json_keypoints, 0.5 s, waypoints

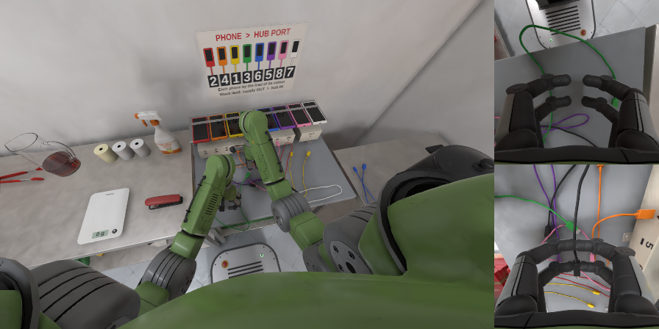R 493 -118 93, 0 0 -100, 100 -1 0, 0, tips 20 -6 129, 18 4 128, -18 11 129, -18 -11 130. L 338 25 41, -17 5 -98, 23 97 1, 15, tips 18 15 131, 18 -15 131, -18 -15 131, -18 15 131. Base. Camera 100 -14 737, 52 -11 -85, -20 -98 0
{"right": {"points": [494.0, -117.8, 212.5, 483.4, -117.9, 92.6, 503.4, -118.0, 92.5], "thumb": [19.7, -5.8, 128.6], "index": [18.4, 4.4, 128.4], "middle": [-18.4, 10.9, 129.3], "ring": [-18.4, -11.4, 129.6]}, "left": {"points": [358.5, 19.4, 159.6, 342.3, 42.4, 41.7, 334.4, 8.6, 41.3], "thumb": [18.4, 15.3, 131.0], "index": [18.4, -15.4, 130.5], "middle": [-18.4, -15.3, 130.7], "ring": [-18.4, 15.4, 130.7]}, "base": [0.0, 0.0, 0.000]}

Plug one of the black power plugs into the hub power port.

{"right": {"points": [494.3, -117.9, 211.9, 483.7, -118.0, 91.9, 503.7, -118.1, 91.8], "thumb": [18.7, 14.8, 110.9], "index": [18.4, -26.1, 100.1], "middle": [-18.4, -20.6, 101.3], "ring": [-18.4, 20.8, 100.6]}, "left": {"points": [367.3, -22.7, 159.1, 350.4, -1.0, 41.0, 343.1, -34.9, 40.9], "thumb": [18.4, 15.5, 131.1], "index": [18.4, -15.7, 130.6], "middle": [-18.4, -15.5, 130.9], "ring": [-18.4, 15.7, 130.8]}}
